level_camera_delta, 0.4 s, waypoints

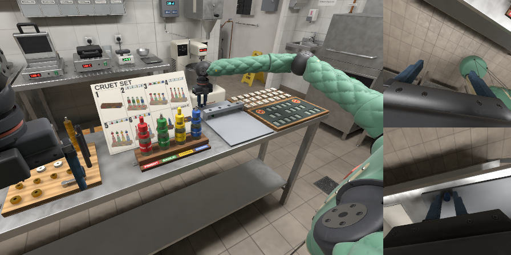R 62 520 1063, 0 100 0, 89 0 46, 28. L -235 259 192, 0 100 0, 77 0 64, 110. Base. Camera 1402, 0 54 84, 100 0 0

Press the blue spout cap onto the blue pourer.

R500505500500500501472 L500500500500500500500 B500501501
